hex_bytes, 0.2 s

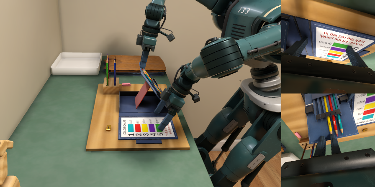R 20 357 1059, -18 98 -2, 6 -1 -100, 15. L 86 515 897, -48 87 -3, 6 0 -100, 109. Base. Camera 545, 1 42 91, 100 -3 0

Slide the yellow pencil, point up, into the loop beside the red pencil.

80880480B80C7DE7F9DD5800800800800800800000800800800
